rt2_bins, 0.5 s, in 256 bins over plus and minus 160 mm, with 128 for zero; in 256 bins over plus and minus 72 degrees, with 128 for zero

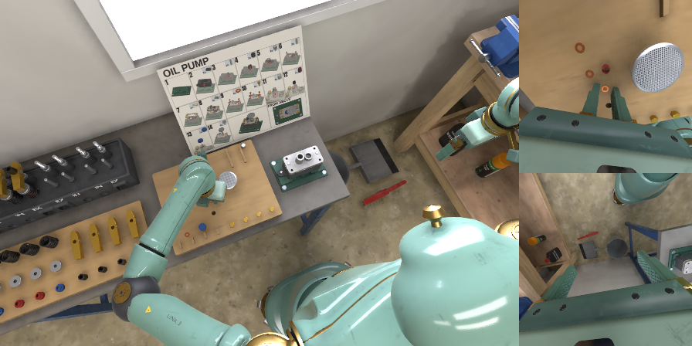R 310 -381 236, 0 0 -100, 0 100 0, 110. L 486 253 37, 0 0 -100, -51 -86 0, 21. Base. Camera 189 211 953, 33 -13 -94, -38 -93 0

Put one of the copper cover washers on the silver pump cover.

0 128 128 128 128 128 128 0 128 128 124 128 128 128 205 128 128 128
